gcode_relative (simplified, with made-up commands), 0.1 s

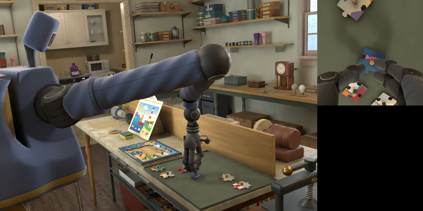R 635 -327 50, -1 0 -100, -97 -26 1, 17, tips 0 -21 177, 15 19 178, -15 18 178. Base. Camera -372 -1386 656, 60 78 -20, 78 -62 -8

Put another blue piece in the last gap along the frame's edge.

G91 G1 X-0.4 Y0.0 Z-4.1
